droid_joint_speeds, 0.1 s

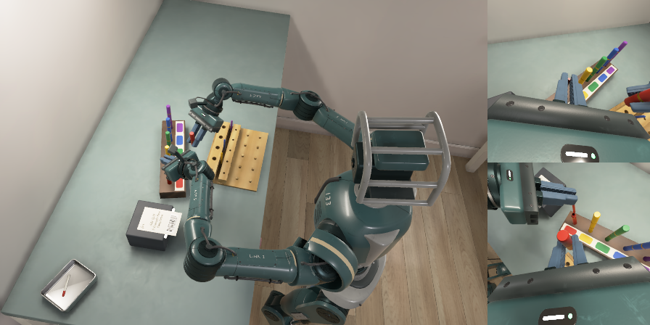R joints 97 5 -81 45 -66 71 -43, 616 68 208, 10 64 -77, 99 -14 1, 14. L joints 110 42 -114 100 43 -46 -103, 650 171 184, 86 -12 -50, -14 -99 0, 6. Torso joints 444. Base. Camera 42 701 1219, 30 -53 -80, -81 -58 7

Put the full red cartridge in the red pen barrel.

[0.00, 0.00, 0.00, 0.00, 0.00, 0.00, 0.00, 1.00, -0.01, 0.01, 0.01, 0.05, -0.04, -0.03, 0.04, 0.94, 0.000, 0.000, 0.000, 0.00]
